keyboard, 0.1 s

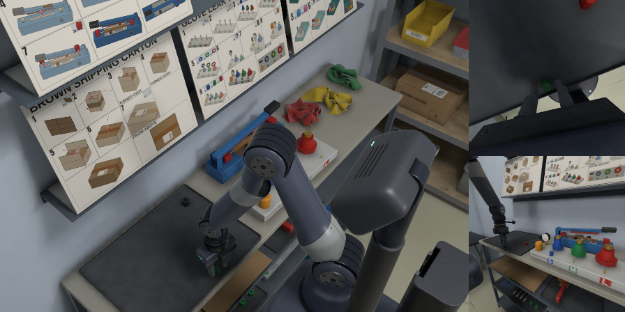R -47 1241 765, 1 100 0, 75 0 66, 36. Base. Camera 2114, 0 71 70, 100 0 0

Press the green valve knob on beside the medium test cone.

> f4
